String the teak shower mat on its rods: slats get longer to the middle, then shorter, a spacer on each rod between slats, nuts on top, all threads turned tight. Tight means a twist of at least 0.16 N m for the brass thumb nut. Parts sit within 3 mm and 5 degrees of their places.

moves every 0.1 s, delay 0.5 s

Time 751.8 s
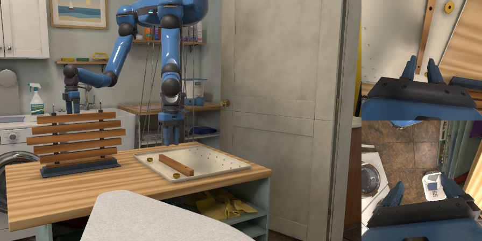C509 R357567680500600500562500422094e390520751 L490581575500600500413500450032e487510655

R500510500e500511500 L500510501e500511500
hold
hold
hold
L501500500
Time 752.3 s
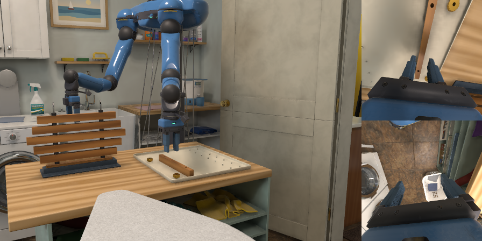C509 R357574680500600500562500422094e390526751 L490588575500600500413500450032e487516655

hold
L500506500
L500516500
L500522499
L500521499
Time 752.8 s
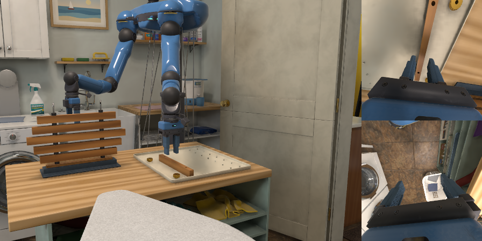C509 R357575680500600500562500422094e390529751 L490590576500600500413500450032e487519655

L500515500
hold
hold
L500500501500500500468
hold
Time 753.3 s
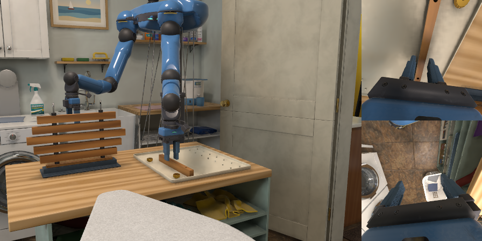C509 R357575680500600500562500422094e390529751 L490597575500600500413500450032e487517653

hold
hold
hold
hold
hold
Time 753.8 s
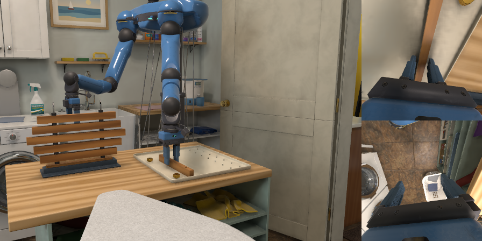C509 R356575680500600500562500422094e390529751 L490600575500600500413500450032e487515651

hold
L500487500
L500474500
L498472500500497500500
L496476500500494500500
L493477499500490500500
